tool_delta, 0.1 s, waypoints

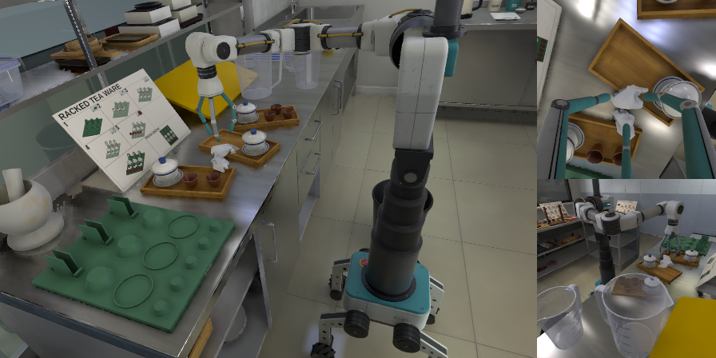R -219 531 1016, 0 100 0, 89 0 -45, 70, tips 0 -41 200, 36 21 200, -36 21 200. Base. Camera 1475, -5 59 81, 100 9 0

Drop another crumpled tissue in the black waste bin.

R502501522499499501500t500500500i500500500m500500500 B500501500
